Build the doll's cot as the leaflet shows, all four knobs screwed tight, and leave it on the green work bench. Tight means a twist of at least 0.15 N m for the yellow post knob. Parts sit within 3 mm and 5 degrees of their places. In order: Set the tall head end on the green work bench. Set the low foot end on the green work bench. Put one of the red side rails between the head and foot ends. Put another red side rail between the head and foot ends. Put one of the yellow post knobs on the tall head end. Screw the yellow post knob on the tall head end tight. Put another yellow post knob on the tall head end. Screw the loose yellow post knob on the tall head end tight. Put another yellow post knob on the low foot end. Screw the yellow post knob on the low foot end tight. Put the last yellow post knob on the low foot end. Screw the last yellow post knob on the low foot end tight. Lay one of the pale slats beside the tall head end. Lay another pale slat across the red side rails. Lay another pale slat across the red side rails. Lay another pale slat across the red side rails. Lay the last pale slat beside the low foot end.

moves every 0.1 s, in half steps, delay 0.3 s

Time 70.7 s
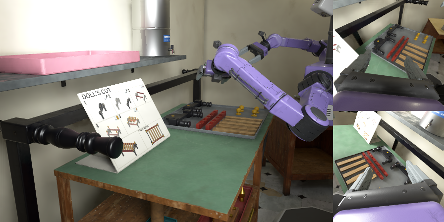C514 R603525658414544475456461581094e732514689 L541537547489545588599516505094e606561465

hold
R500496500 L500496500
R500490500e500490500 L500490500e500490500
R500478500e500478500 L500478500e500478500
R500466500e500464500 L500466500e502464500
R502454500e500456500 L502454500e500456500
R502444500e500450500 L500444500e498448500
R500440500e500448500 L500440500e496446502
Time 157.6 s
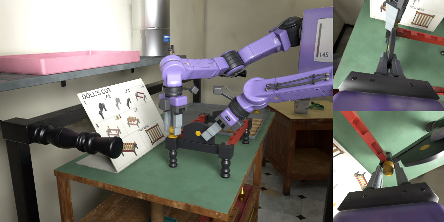C514 R501575487500600501564500424036e561522545 L527575474436571531543499590014e624511405

R500498500500364500500
R500498502500362500500
R500498500500362500500
R500500500500360500500
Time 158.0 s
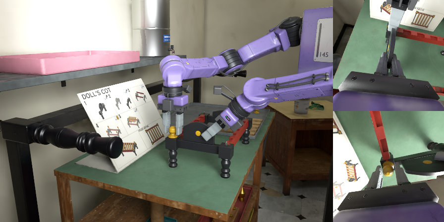C514 R501576487500600500593500463036e560520547 L527575474436571531543499590014e624511405

R500500500500362500500
R500500500500362500500
R500498500500362500500
R500500500500360500500e496488504
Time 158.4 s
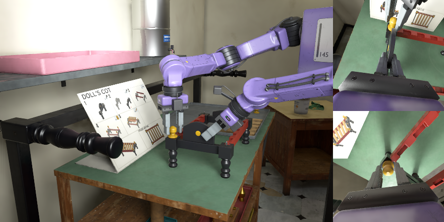C514 R501575487500600500581500558036e558515548 L527575474436571531543499590014e624511405

R500500500500360500500
R500500500500362500500
R500498500500362500500
R500500500500362500500
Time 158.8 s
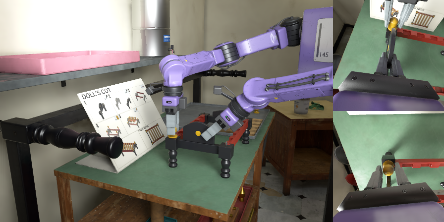C514 R501576487500600500506500600036e557512549 L527575474436571531543500590014e624511405

R500498498500362500500
R500500500500362498500e498490498
R500500500500360498500
R500500500500360500500
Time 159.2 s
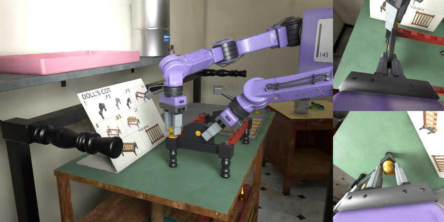C514 R501575487500600500426500567036e556508549 L527575474436571531543499590014e624511405

R500498500500362500500
R500498500500362500500
R500500500500362498500
R500500500500360500500
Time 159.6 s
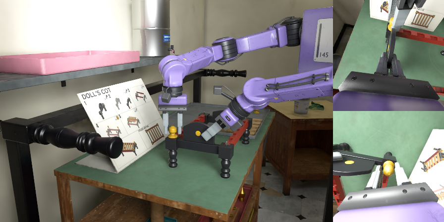C514 R501575487500600500401500484036e555506549 L527575474436571531543499590014e624511405

R500500500500362500500e498494500
R500498500500362500500
R500500500500370498500
R500500500500410500500
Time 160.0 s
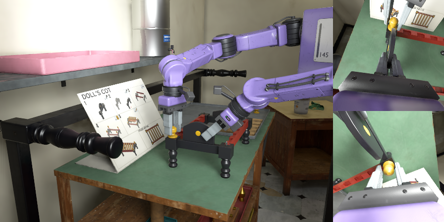C514 R501575487500600500441500420036e555504549 L527575474436571531543499590014e624511405

R500500500500458500500
hold
hold
R500500498500500500500
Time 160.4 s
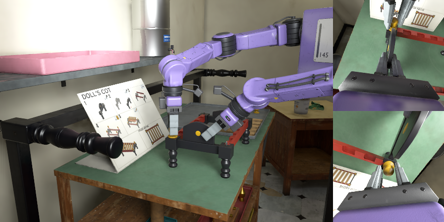C514 R501575487500600500519500402036e554502549 L527575474436571531543499590014e624511405

hold
R502500500
hold
hold
R500500500500500500464
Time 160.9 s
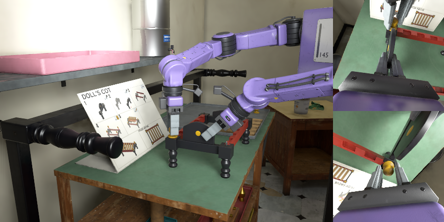C514 R501575487500600500520500402036e554502549 L527575474436571531543499590014e624511405

hold
hold
hold
R500500500500508500500
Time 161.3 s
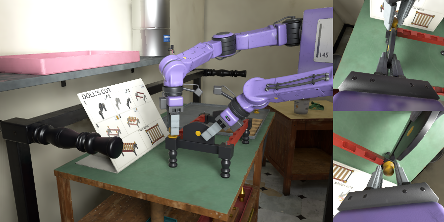C514 R501575487500600500520500402026e554502549 L527575474436571531543499590014e624511405

R500500500500550500500
R500500500500596500500
R500500500500628500500
R500500500500636500500e502516498
R500500500500638500500
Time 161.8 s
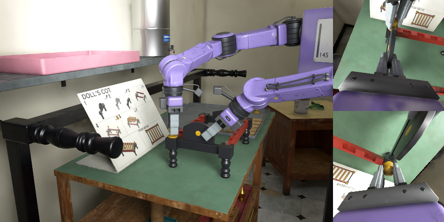C514 R501575487500600500511500401026e554502549 L527575474436571531543499590014e624511405

R500500500498638500500
R500500500498640500500
R500500500500640500500
R502500500500640500500e504518500
